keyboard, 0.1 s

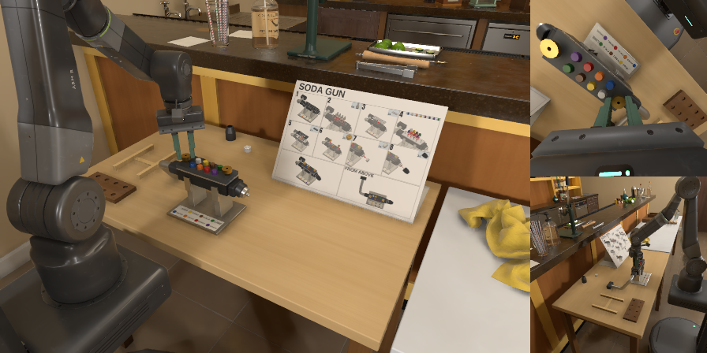R -217 484 877, 0 100 0, -96 0 -26, 23. Base. Camera 1416, -1 54 84, 100 2 0

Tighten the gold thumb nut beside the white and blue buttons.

> e6 x23
